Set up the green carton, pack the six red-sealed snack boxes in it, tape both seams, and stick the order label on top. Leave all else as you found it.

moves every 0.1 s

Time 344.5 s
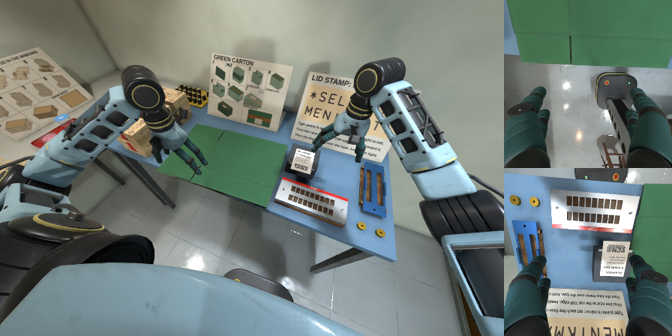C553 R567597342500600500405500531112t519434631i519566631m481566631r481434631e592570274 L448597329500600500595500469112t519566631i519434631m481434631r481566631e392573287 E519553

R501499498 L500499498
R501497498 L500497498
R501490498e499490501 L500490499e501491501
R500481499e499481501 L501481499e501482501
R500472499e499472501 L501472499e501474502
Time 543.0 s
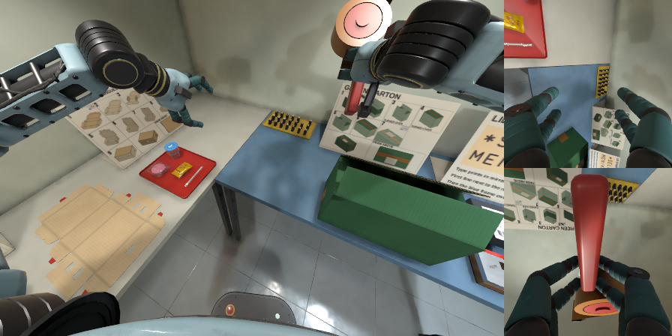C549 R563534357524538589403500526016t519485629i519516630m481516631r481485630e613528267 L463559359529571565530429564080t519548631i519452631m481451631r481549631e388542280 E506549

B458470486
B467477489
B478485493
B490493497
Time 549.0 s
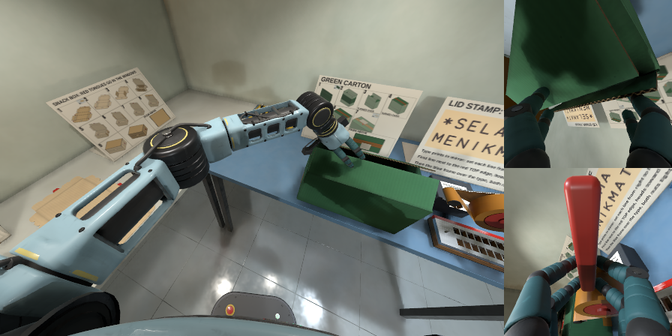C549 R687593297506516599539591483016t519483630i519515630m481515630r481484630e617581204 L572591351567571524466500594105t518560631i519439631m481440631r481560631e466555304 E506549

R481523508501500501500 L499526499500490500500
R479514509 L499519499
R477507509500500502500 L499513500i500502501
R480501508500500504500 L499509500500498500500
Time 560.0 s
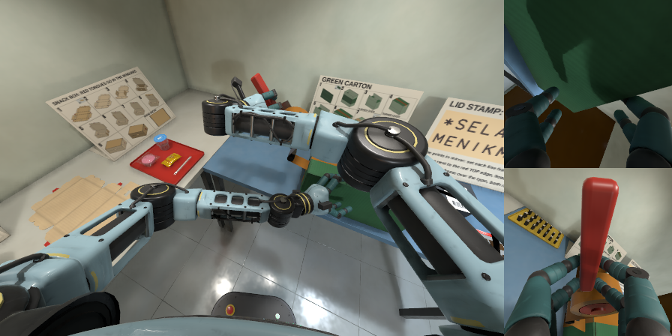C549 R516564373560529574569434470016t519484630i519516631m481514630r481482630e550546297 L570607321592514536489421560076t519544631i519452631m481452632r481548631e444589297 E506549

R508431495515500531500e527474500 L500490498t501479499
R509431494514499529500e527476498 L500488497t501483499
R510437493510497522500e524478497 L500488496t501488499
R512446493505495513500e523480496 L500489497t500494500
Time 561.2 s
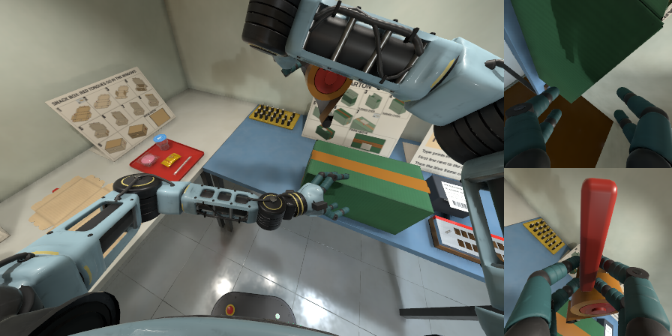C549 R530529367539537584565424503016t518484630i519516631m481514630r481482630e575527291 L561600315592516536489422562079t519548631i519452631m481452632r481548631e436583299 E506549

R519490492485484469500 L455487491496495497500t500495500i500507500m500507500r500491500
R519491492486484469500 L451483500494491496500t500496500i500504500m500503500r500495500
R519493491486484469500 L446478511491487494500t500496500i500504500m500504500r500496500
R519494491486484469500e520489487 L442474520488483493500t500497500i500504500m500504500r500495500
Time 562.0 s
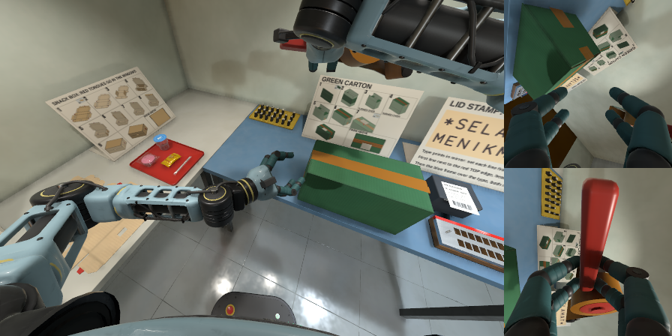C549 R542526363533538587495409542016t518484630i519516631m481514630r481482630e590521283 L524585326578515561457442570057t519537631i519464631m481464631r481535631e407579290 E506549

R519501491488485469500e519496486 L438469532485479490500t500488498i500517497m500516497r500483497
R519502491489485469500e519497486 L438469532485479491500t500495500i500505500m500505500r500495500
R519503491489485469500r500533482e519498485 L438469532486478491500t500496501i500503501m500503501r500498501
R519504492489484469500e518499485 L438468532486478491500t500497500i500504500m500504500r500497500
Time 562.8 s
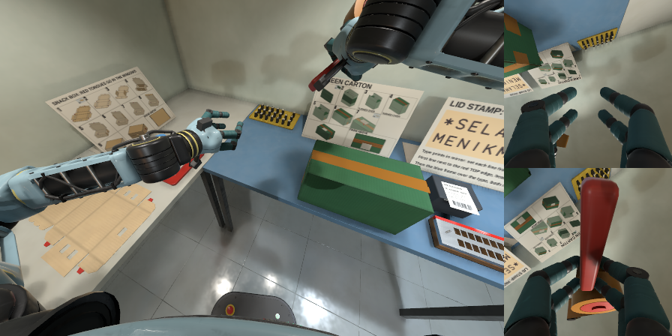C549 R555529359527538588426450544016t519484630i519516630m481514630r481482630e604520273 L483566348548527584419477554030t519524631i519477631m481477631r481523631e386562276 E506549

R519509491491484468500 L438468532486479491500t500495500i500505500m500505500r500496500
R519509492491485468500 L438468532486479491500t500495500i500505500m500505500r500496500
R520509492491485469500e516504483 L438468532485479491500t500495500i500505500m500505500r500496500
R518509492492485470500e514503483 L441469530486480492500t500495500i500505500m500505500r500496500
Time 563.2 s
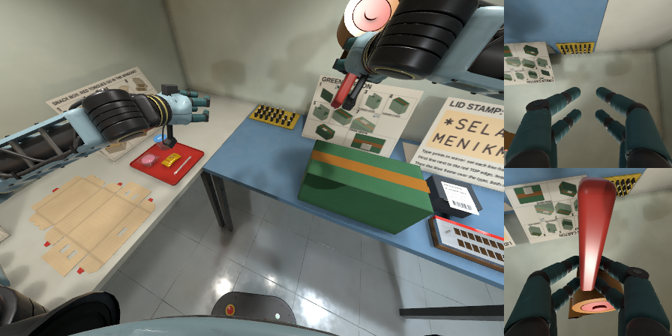C549 R561533357525538589407485532016t518484630i519516630m481515630r481483630e610522267 L462556359531538587407494535019t519518631i519483631m481483631r481518631e383555271 E506549

R513507494494489479500 L458478521490485494500t500495500i500504500r500496500
L478487510r500496500
Lt500496499i500506498m500507498r500494499
Lt500499500i500501500m500501500r500498500
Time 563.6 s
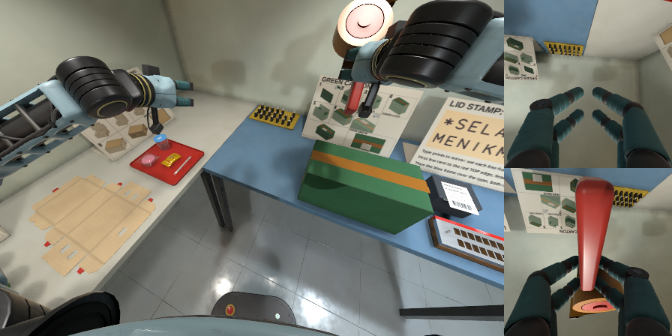C549 R563534356523539589403500525016t518484630i519516630m481515630r481483630e613523264 L454552363524542587403500526009t519513631i519487630m481488631r481513630e383553271 E506549

hold
Li500498501r500501501
B503501504
Lt500501500 B512504514
L499500500 B524509529
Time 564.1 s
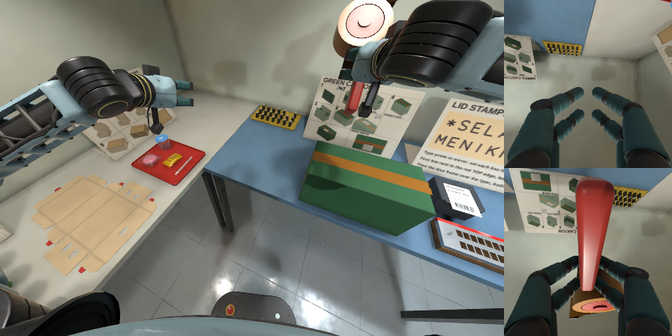C549 R564534357523538589403499526016t518484630i519516630m481515630r481483630e612523265 L454551364523542588403500526011t519513631i519486631m481487631r481514631e382553273 E506549

R498500503501500499500 B536513544
B545517554
B550519559
B549519560
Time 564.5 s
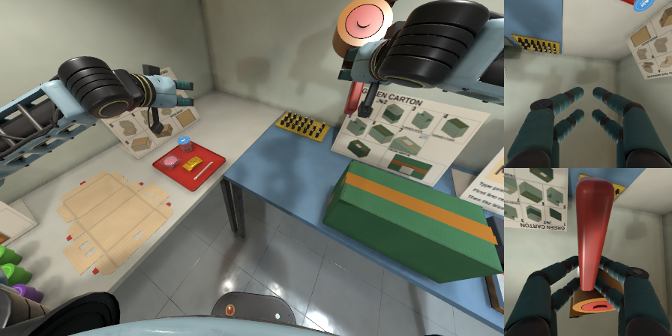C549 R564535357524539589403500526016t518484630i519516630m481515630r481483630e613523264 L454552364523542588403500526011t519514631i519486631m481487631r481514631e383553272 E506549

R498497495 B545517556
B537514546
B527510532
B514505517
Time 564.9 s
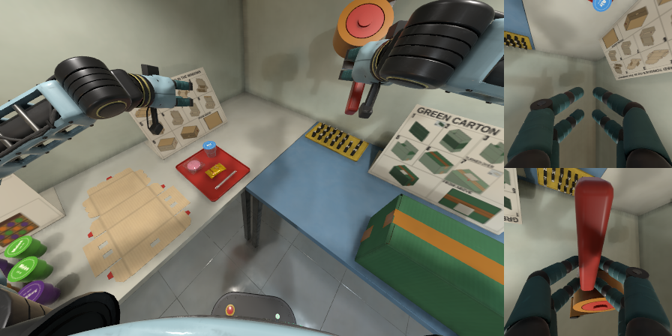C549 R564535356524539589403500526016t518484630i519515630m481515630r481483630e614522262 L454552363524542588403500526011t519514631i519486631m481487631r481514631e383553270 E506549

hold
Rm500471483r500531483
hold
hold
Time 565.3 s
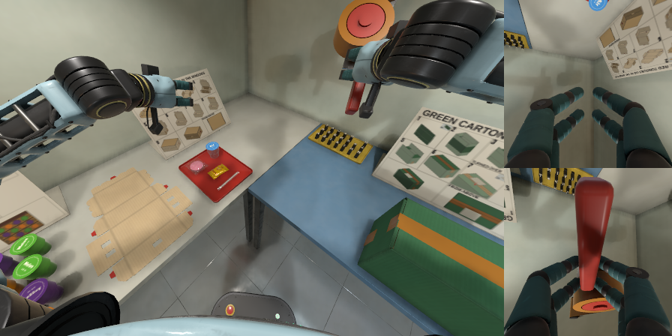C549 R563534356524538589403500526016t518484630i519515630m481515630r481483630e613523264 L454551363523542588403500526011t519514631i519486631m481487631r481514631e382553272 E506549

hold
hold
hold
hold
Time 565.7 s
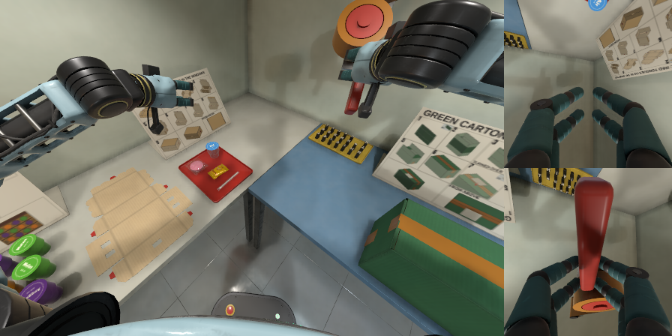C549 R564535356524538589403500526016t518484630i519515630m481515630r481483630e613523263 L454552363523542588403500526011t519514631i519486631m481487631r481514631e383553271 E506549

hold
hold
hold
R493520505493505504500
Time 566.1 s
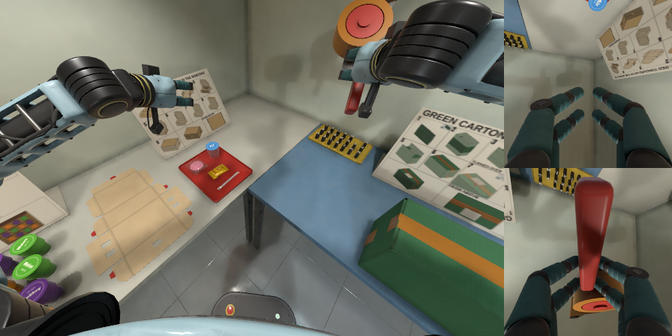C549 R564534356524538589403500526016t518484630i519515630m481515630r481483630e613523264 L454552363523542588403500526011t519514631i519486631m481487631r481514631e383553272 E506549

R486540511486509508500
R480558517479513512500
R478563520478514513500e464505541
R478565520477515513500e462510541
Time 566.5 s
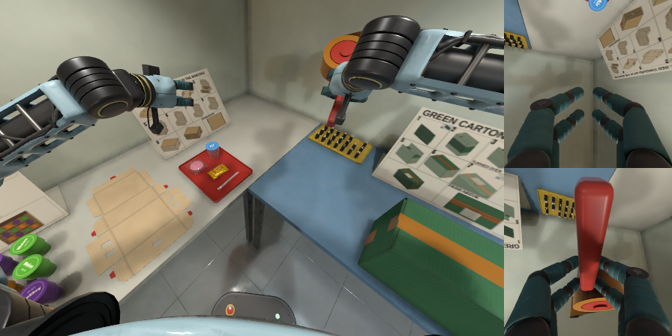C549 R559551361529558576408496538016t518484630i519515630m481515630r481483630e605523274 L454552364523542588403500526011t519514631i519486631m481487631r481514631e383553272 E506549

R479564519477515513500e461514539
R479564518477514513500e459520538
R480564518478514513500
R482564517480513512500
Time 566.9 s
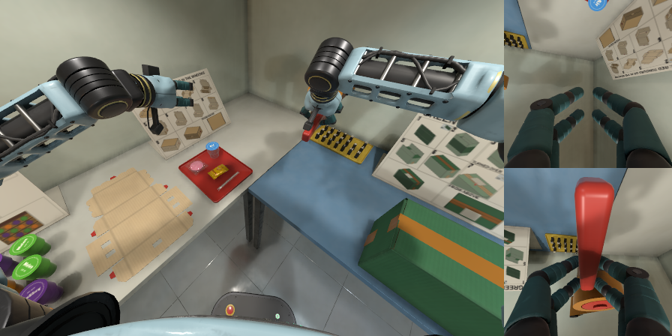C549 R552573367530580551416497554016t518484630i519515630m481515630r481483630e591529286 L454552363523542588403500526011t519514631i519486631m481487631r481514631e383553271 E506549

R485562515483511510500
R488561512487509508500
R492559509491506506500
R496557506e482529511
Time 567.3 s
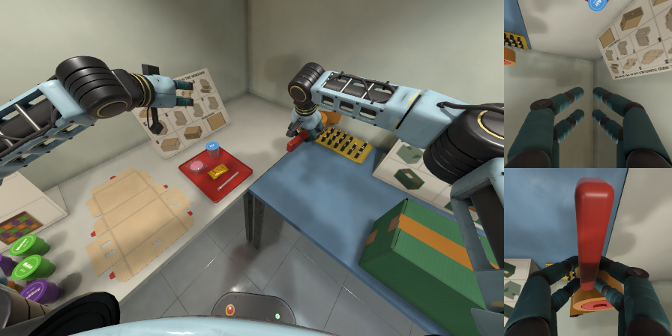C549 R547594372526591531423500564016t518484630i519515630m481515630r481483630e580540294 L454552363523542588403500526011t519514631i519486631m481487631r481514631e383553271 E506549

R500556503499502502500e488525508
R502555502
R503554501
R503552500
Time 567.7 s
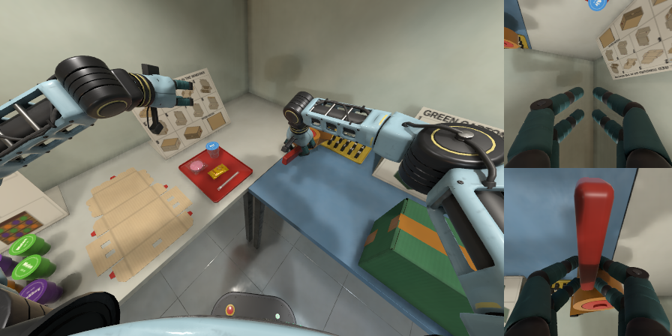C549 R547614373525593528425500566016t518484630i519515630m481515630r481483630e577548296 L454552363523542588403500526011t519514631i519486631m481487631r481514631e383553271 E506549

R503549500
R502542500
R502536500
R501528500
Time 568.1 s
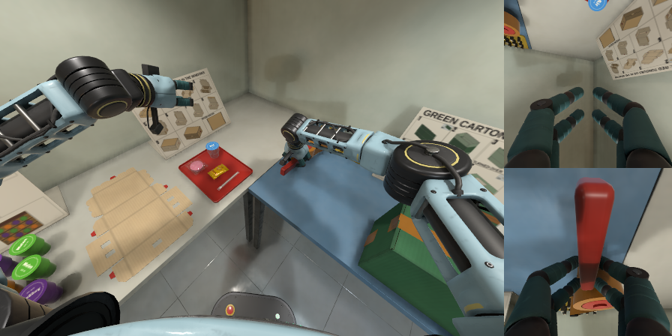C549 R547629374525593528425500566016t518484630i519515630m481515630r481483630e575557296 L454552363523542588403500526011t519514631i519486631m481487631r481514631e383553271 E506549

R501523499t500514494i500473484m500474486r500528486
R501514499t500510497i500479489m500480491r500522491
R501507498500499499500t500506498i500485493m500487494r500515494
Rt500503499i500495498m500496498r500506498
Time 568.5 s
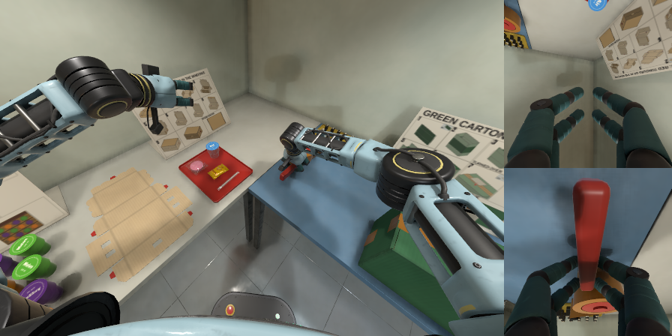C549 R547635374525592529425500566017t518483630i519516630m481515630r481482631e573561296 L454552363523542588403500526011t519514631i519486631m481487631r481514631e383553271 E506549

R501501499t500500499i500501500m500501500r500500499
Rt500498499i500503500m500504500r500498499
Rt500496500i500504500m500505501r500496500
Rt500490501i500510500m500513501r500491500
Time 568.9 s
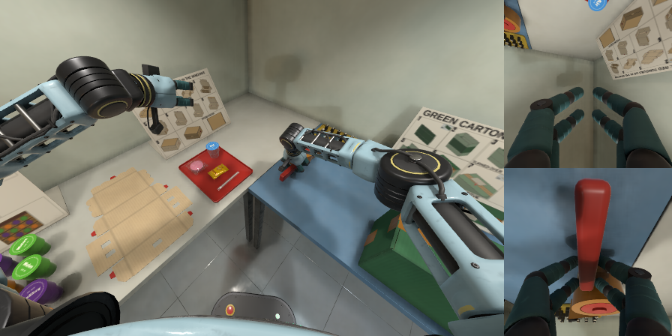C549 R547636374525592529424500565022t518481630i519519630m481518630r481479630e573561296 L454552363523542588403500526011t519514631i519486631m481487631r481514631e383553271 E506549

Rm500510501r500491501
Rt500494501i500507501r500494501
hold
hold
R501496498m500501500
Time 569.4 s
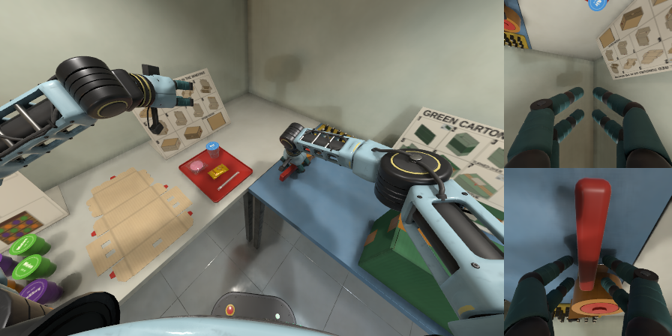C549 R548636374525592529424500565039t518472631i519528631m481527631r481471631e573561296 L454552363523542588403500526011t519514631i519486631m481487631r481514631e383553271 E506549

R501476498e504485501
R501453499
R500436499
R501430498
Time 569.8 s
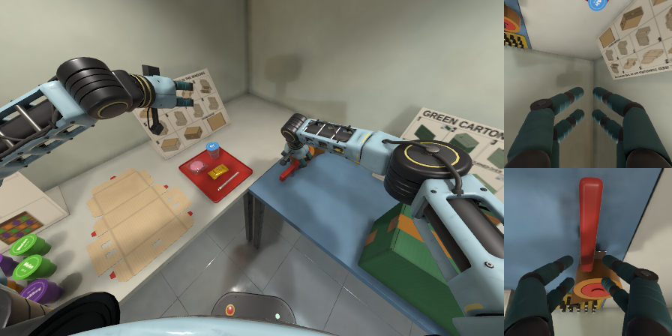C549 R548625374525592529424500565040t518472631i519528631m481528631r481471631e576554296 L454552363524542588403500526011t519514631i519486631m481487631r481514631e383553271 E506549

R503429495502498500500
R507430493505495499500i500499500r500501500e523464491
R513432488509491497500t500505499i500492498m500493498r500507498e534463484
R518434484513486495500t500505500i500495500m500495500r500505500e542463477
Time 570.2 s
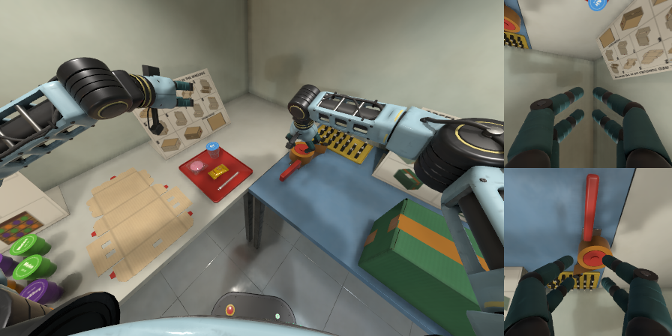C549 R549602373524590535421497561038t518473631i519527631m481527631r481473631e583543293 L454552363524542588403500526011t519514631i519486631m481487631r481514631e383553271 E506549

R525437478517482493500r500505500
R529440474521478492500t500505499i500492499m500493499r500508499
R532442471523475492500t500504500i500497500m500497500r500504500
R534443470524473492500t500505499i500493498m500493498r500507498
